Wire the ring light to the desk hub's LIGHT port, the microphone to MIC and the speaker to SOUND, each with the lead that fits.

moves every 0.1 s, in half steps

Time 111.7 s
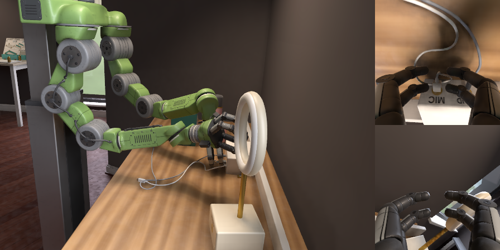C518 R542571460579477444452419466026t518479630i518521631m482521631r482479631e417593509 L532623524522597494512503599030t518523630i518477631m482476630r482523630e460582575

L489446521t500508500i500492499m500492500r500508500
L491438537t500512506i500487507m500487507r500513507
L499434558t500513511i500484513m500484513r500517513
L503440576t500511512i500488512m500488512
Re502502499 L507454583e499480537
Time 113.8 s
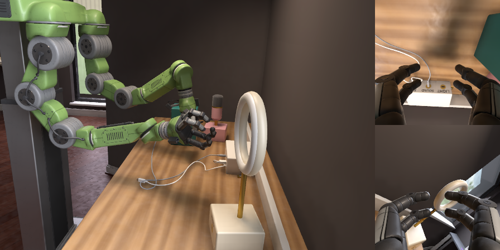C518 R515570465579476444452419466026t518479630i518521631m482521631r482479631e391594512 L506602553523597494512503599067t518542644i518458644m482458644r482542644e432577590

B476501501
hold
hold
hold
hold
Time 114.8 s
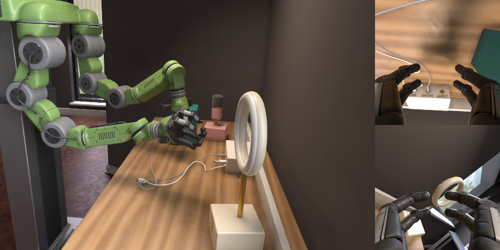C518 R511571466580476444452419466026t518479630i518521631m482521631r482479631e385594513 L501603554522597494512503599067t518542644i518458644m482458644r482542644e427577590

hold
R499498496507500502500 L503486505502506499500
R501500487518498506500 L509472510504514501500
R508504475534498512500 L521452517505524503500
R513508463548500516500 L534432526507536502500
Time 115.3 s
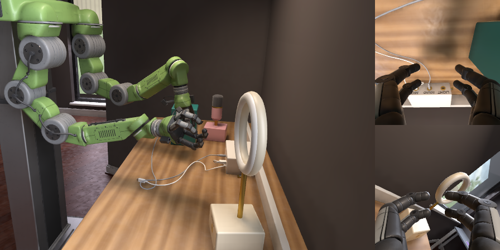C518 R512572462581488442456423454026t518479630i518521631m482521631r482479631e386588512 L504598556520598495522501598067t518542644i518458644m482458644r482542644e430572590

R515510455559504520500 L548412533511546503500
R512514451568508523500 L553400536512552505500
R500516461573512524500e550468479 L555396537511554503500e550374508
R484516471573516526500e557500475 L556398539511556503500e552376509
R469518483569520527500e557492473 L558410547509556504500e532434504
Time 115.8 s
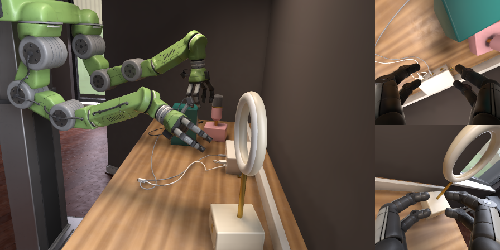C518 R513578451573540444462455419026t518479630i518521631m482521631r482479631e397576508 L518572565514599496565494576067t518542644i518458644m482458644r482542644e444542592

R454518491565528528500e553476472 L561428558509556504500
R445522496564534531500 L565452574508556506500
R443520494560538532500e553458467 L564472587507554504500e532458520
R440526493555542535500 L554502595507554504500
R440524493551546538500 L545520602505556505500
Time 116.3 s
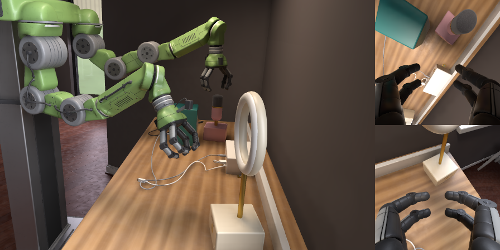C518 R499586449541583463444490418026t518479630i518521631m482521631r482479631e409567500 L535561585507600498594494533067t518542644i518458644m482458644r482542644e459525599

R438524493548550539500e531460477 L529538604503556505500e528506551
R438526493542550541500 L514550602503554503500
R445524494534546543500e531462475 L505550590503548503500e511528543
R450518497527540539500e528476480 L499546577503542503500e509526535
R464514497518530528500 L498532554502530501500
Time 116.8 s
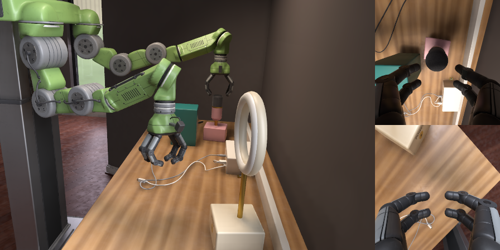C518 R483593449498599488417491444026t518479630i518521631m482521631r482479631e419556491 L540573611501600499599499486067t518542644i518458644m482458644r482542644e464528612

R476508496509520520500 L498518533502518501500
L496508516
R492500500 L495502505500502500500
L496498501
Re500470500
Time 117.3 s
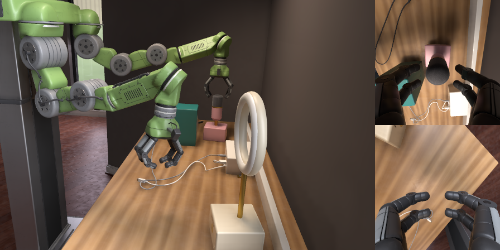C518 R479594448488599493414486451026t518479630i518521631m482521631r482479631e421552489 L540576615500600500597500477067t518542644i518458644m482458644r482542644e464529614

R498500501500502500500
hold
R498498501500500500500 L496498499
L493498498
L494500500
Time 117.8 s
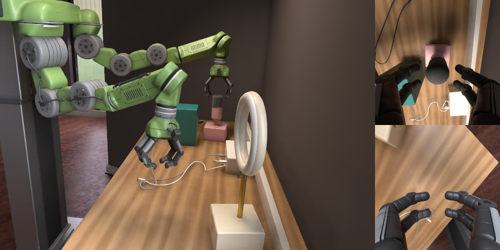C518 R479595448488599493413486452026t518479630i518521631m482521631r482479631e422552489 L540576615500600500597500477067t518542644i518458644m482458644r482542644e464529614

L496500501
hold
hold
L496506501
L496516501
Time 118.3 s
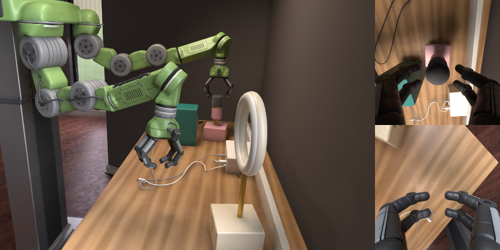C518 R479595448488599493413486452026t518479630i518521631m482521631r482479631e422552489 L540577615500600500597500477067t518542644i518458644m482458644r482542644e464530614

L496532501
L496544501
L496548501
L496548501t500498497i500503496m500503496r500497496
L496540501t500495493i500505493m500505493r500495493
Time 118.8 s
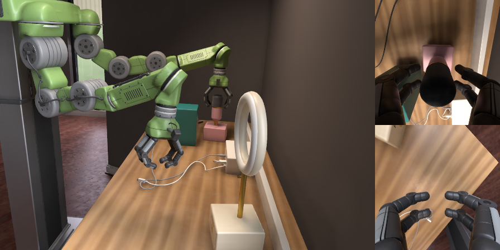C518 R479595448488599493413486452026t518479630i518521631m482521631r482479631e422552489 L540589615499600500597501477064t518540642i518460642m482460642r482540642e463538614

L496528501t500495493i500505493m500505493r500495493
L496514501i500504493m500504493r500496493
Lt500498496i500504493m500504493r500495493
Lt500499498i500504495m500504495r500495495
Lt500498498i500505497m500505497r500495497
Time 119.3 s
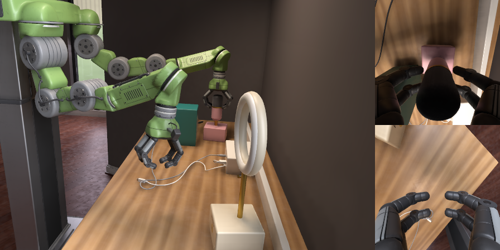C518 R479595448488599493413486452026t518479630i518521631m482521631r482479631e422552489 L540592615500600500597500477052t518535635i518467632m482467632r482532632e463541614

Lt500497497i500505499m500505499r500496499
Lt500496496r500496499
Lt500496497i500505500m500505500r500495500
Lt500496499i500505500m500506500r500495500
Li500500499r500500499
L496500501i500501499m500501499r500499499
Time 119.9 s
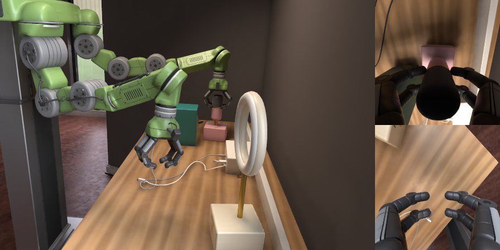C518 R479595448488599493413486452026t518479630i518521631m482521631r482479631e422552489 L540592615500600500597500477041t518530631i518472631m482474632r482528631e463541614

Lt500490496i500513494m500512494r500487494
Lt500483492i500524488m500523487r500475488
Lt500478489i500531482m500530481r500469482
Lm500529483
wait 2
Lr500471483
hold
L495496503500500500500
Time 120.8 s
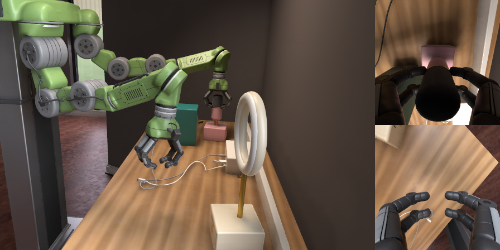C518 R479595448488599493413486452026t518479630i518521631m482521631r482479631e422552489 L540592615500600500597500477038t518528631i518473630m482475630r482526630e463541614

hold
hold
R496498501503500495500 L495490503
R497498503504500493500 L494482502
R496496501506500490500e493506496 L496468499500498500500
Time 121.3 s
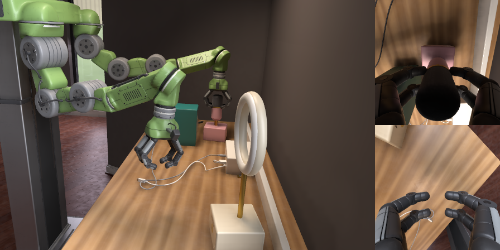C518 R480595448490599495413489452026t518479630i518521631m482521631r482479631e421553489 L540592615500600500597500477038t518528631i518474630m482475631r482526630e463541614

R494496502507500488500 L497450495499494498500
R494498500507500488500e489506497 L496436478499488498500e504476499
R494500500506500490500 L495430458500480500500e513462478
R496498499502500493500 L502446435500476500500e514460467
R498500499 L504472422500472500500e511472462
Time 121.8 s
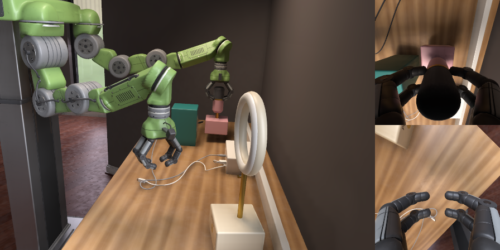C518 R480594449500600499413499451026t518479630i518521631m482521631r482479631e417555488 L540580607500600500600500492038t518528631i518474631m482475631r482526631e464534610

L500498421500466500500e508492459
L493504427499460498500
L479504437499448498500t500479487m500529482
L465500447500436500500
L462496456500434500500
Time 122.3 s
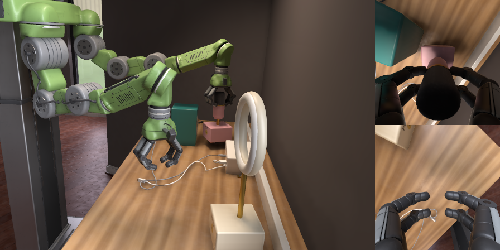C518 R480595449500600500413500451026t518479630i518521631m482521631r482479631e417555488 L538583587500600500593500536038t519528631i518474631m482476631r482526631e463540600

L465500462500438500500
L473508470500452500500
L480516480500468500500
L487520491498482501500
L493520498
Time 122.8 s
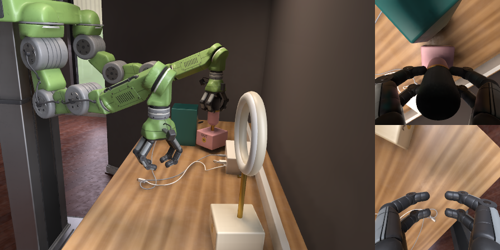C518 R480595448500600500413500451026t518479630i518521631m482521631r482479631e417555488 L532588580500600500572500570038t519528631i518474631m482476631r482526631e459549596

L495514503500500500500
L494506502
L496500501
L496496501
hold
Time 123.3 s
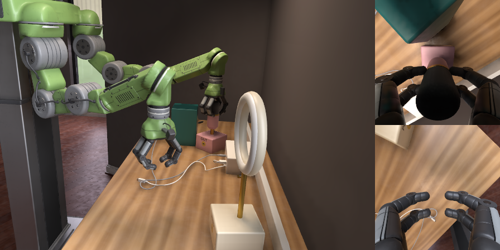C518 R480594449500600500413500451026t518479630i518521631m482521631r482479631e417555488 L532592580500600500572500570038t519527631i518473631m482475631r482526631e459551596

L497496503
hold
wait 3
L497498503
L497500503
L497502503
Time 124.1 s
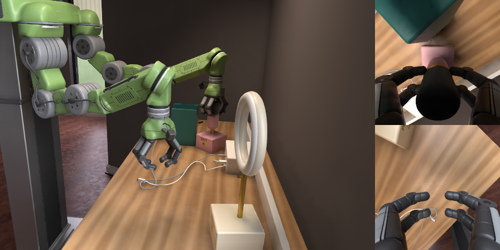C518 R480595448500600500413500451026t518479630i518521631m482521631r482479631e417555488 L532592580500600500572500570038t519527631i518473631m482475631r482526631e459551596

L497504503
hold
hold
L499492502
hold
hold
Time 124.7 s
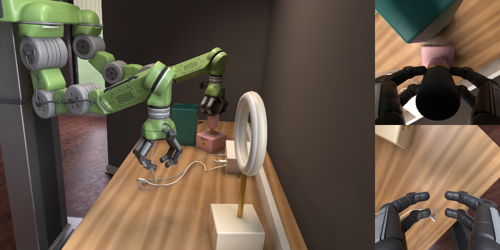C518 R480595448500600500413500451026t518479630i518521631m482521631r482479631e418555488 L532592580500600500572500570038t519527631i518473631m482475631r482525631e459551596

L497492503
L497490503
hold
hold
L496490501
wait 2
L497490503
hold
Lt500479486i500530483r500471483
hold
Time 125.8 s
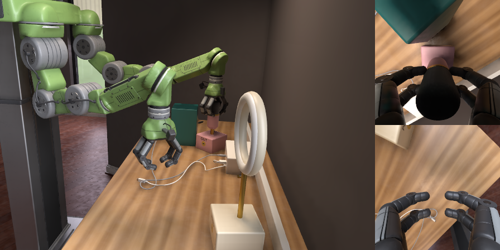C518 R480595449500600500413500451026t518479630i518521631m482521631r482479631e417555488 L532592580500600500572500570038t518528631i518473631m482475631r482525631e459551596

R496498499 L494498502t500484492i500523490m500522489r500478490
R495498487 L496506501t500495498i500508498m500507498r500493498
R494498470e506486484 L496512501t501500500i500501500m500501500r500501500e504504499
R493498448 Lt500502500i500499500m500499500e504506499
R493498427 Lt500502500i500498500m500498500r500502500
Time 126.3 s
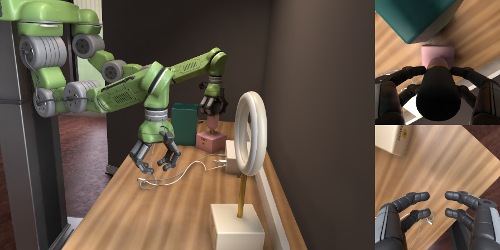C518 R479595440500600500413500451026t518479630i518521631m482521631r482479631e418553485 L532592580501600500572500570042t519530631i518472631m482474631r482527631e459551596

R493500419 Lt500502500i500498500m500497500r500502500
R492496422 Lt500505500i500494501m500493500r500506500
R491496442 Lt500509506i500488509m500487507r500511508
R491494467 L495496503t500511512i500488514m500486513r500513513
R495496487 L495494503t500507511i500491510m500490511
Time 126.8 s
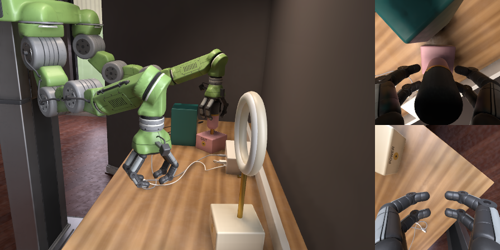C518 R477595424500600500413500451026t518479630i518521631m482521631r482479631e421550474 L532593580500600500572500570066t519541640i518458642m482459641r482540641e459552596

L497492503i500498505
R499496502 L497480503
L497464503t500501501i500501500
L497444503t500499500
L494432500500502500500t500496497i500503496m500504496r500496496
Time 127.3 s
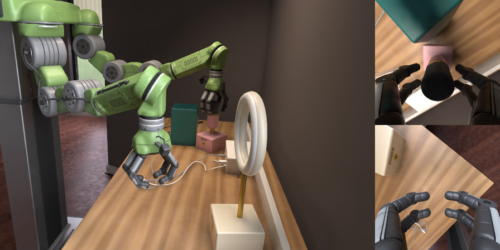C518 R477595424500600500413500451026t518479630i518521631m482521631r482479631e421550474 L532584580500600500572500569067t519541644i518458644m482458644r482542644e460547596

L487434491500508500500t500491491i500509488m500510488r500491488
L477446481500520500500t500489487i500512487m500512487r500488487
L460466467501534502500t500491490i500511491m500511491r500489491
L444486451501548502500t500498500i500510496m500510496r500490496
L429504436500562500500t500509509i500510499m500510499r500490499
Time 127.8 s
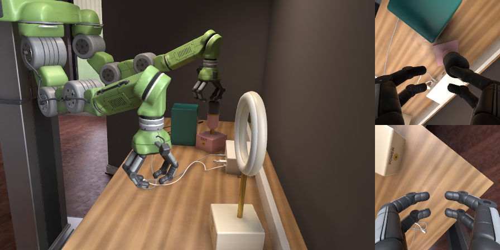C518 R477595424500600500413500451026t518479630i518521631m482521631r482479631e421550474 L522574570501600500590499544040t519530634i518474631m482474631r482526631e454538593

L423514427500570500500t500506506i500504498m500504498r500496498
L421518421501572502500t500492496i500514494m500513494r500486494
L423520419501572502500t500493491i500504500m500504500r500496500
R499498502 L423520419501572502500t500490493m500503502
L422520417501570502500t500493497i500498503r500502503
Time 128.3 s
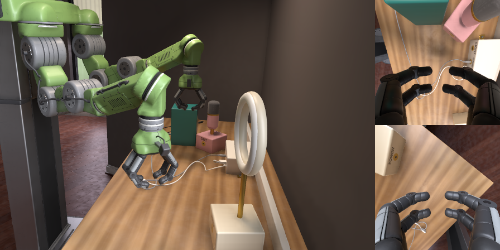C518 R477595423500600500413500451026t518479630i518521631m482521631r482479631e421550474 L502579548501600500598499478027t519526631i518482630m482482630r482518630e439542585

L422518415501570502500
L420520416501572502500t500494500
L422524417498572501500t500495498i500506497m500506497r500494497
L427532420498570501500t500490495i500515492m500515492r500485492
L432548423499570502500t500499500i500499500m500499500r500501500
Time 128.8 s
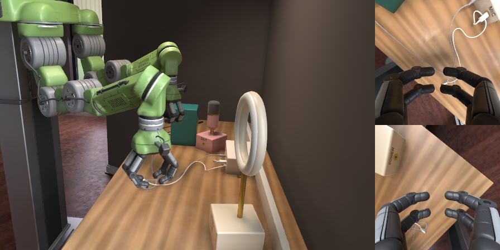C518 R477595423500600500413500451026t518479630i518521631m482521631r482479631e421550474 L481587525500600500562500422008t519515628i518490626m482490626r482510626e427546576

L436564428501572502500i500495503r500505503e475528469
L439578433498572501500e471532475
Re501498498 L442584435498570499500e475540476
L442588435498570499500
L442586437498568501500
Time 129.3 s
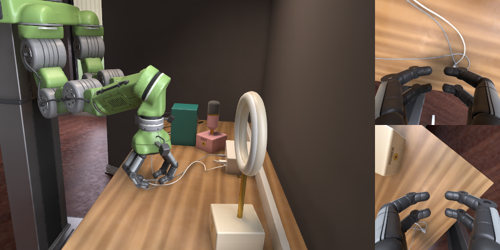C518 R477595424500600500413500451026t518479630i518521631m482521631r482479631e421550474 L467607507500600501505501400019t519518630i518483630m482482630r482517631e420555568

L448578445498562501500
L455566454498552499500
L469544469496536499500
L481526482496522501500
L492510494
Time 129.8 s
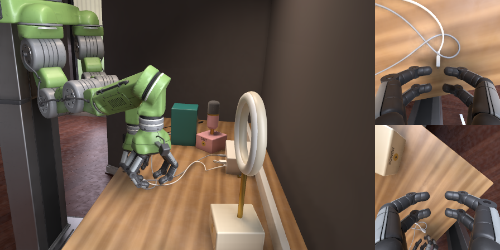C518 R477595423500600500413500451026t518479630i518521631m482521631r482479631e421550474 L456623496499600500463500407019t519518630i518483631m482482630r482518631e417560562

hold
L499498502
L499498502499500498500
hold
hold
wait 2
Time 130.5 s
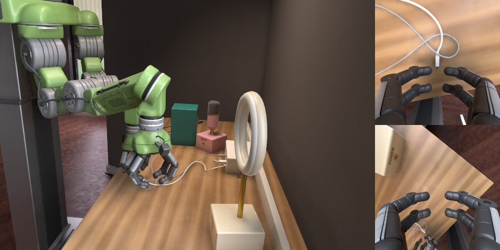C518 R477595423500600500413500451026t518479630i518521631m482521631r482479631e421550474 L456623495500600500463500407019t519518630i518483631m482482630r482518631e416560562

L501500504
hold
hold
L499500502
L499508502
L497518503
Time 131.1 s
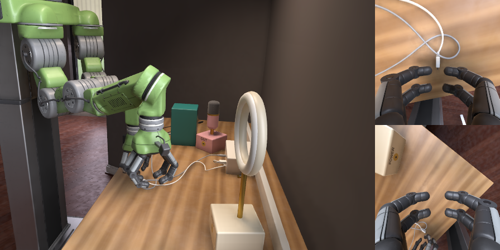C518 R477595423500600500413500451026t518479630i518521631m482521631r482479631e421550474 L457624496500600500463500407019t519518630i518483631m482482630r482518631e416561562

L497528503
L497534503
L497530503
L497522503t500496500i500503500m500502501r500497500
L499514502t500494500i500505500m500504501r500495500
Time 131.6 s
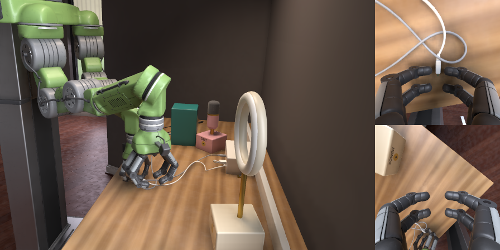C518 R477595423500600500413500451026t518479630i518521631m482521631r482479631e421550474 L456632496500600500463500407018t519518630i518483631m482482630r482517631e416565562

L499508502m500505500
Lt500496500i500505500m500505500r500495500
Lt500497500i500505500m500505500r500495500
Li500505500m500505500r500495500
Lt500502500i500499500m500505500r500495500
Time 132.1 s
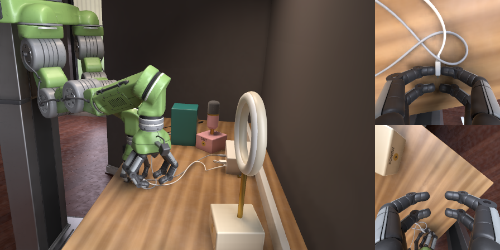C518 R477595424500600500413500451026t518479630i518521631m482521631r482479631e421550474 L456633496500600500463500407006t519511631i518489631m482489630r482510630e416565562

Li500499500m500505500r500495500
Lm500505500r500496500
Lt500496498i500506497m500504497r500496497
Lt500488493i500517489m500515489r500485489
Lt500481488i500526481m500523481r500477481
